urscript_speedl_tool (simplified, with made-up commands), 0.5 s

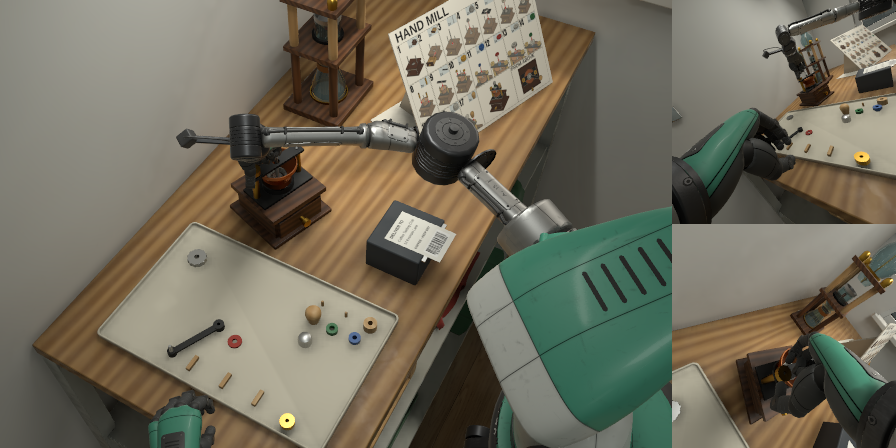R -162 999 931, -1 100 1, 5 -1 100, 18, tips 17 24 106, 17 71 108, 7 44 74, -10 39 65, -22 39 59. L -201 1035 453, 13 83 54, 20 51 -84, 16, tips 15 -32 124, 21 -62 125, 4 -62 125, -13 -63 122, -28 -65 109. Base. Camera 2004, -1 78 63, 100 1 0

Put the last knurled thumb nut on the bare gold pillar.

right: speedl(in_tool([-0.002, 0.001, -0.053, 0.00, 0.00, 0.03]), a=5)
right: rq_move(206)
right: set_thumb([0.000, 0.000, 0.000])
right: set_index([0.000, 0.000, 0.000])
right: set_middle([0.000, 0.000, 0.000])
right: set_ring([0.000, 0.002, 0.001])
right: set_little([0.000, 0.000, 0.000])
left: speedl(in_tool([0.000, 0.000, 0.000, 0.00, 0.00, 0.00]), a=5)
left: rq_move(213)
left: set_thumb([0.000, 0.000, 0.000])
left: set_index([0.000, 0.000, 0.000])
left: set_middle([0.000, 0.000, 0.000])
left: set_ring([0.000, 0.000, 0.000])
left: set_little([0.000, 0.000, 0.000])
set_base([0.000, 0.000, 0.000])
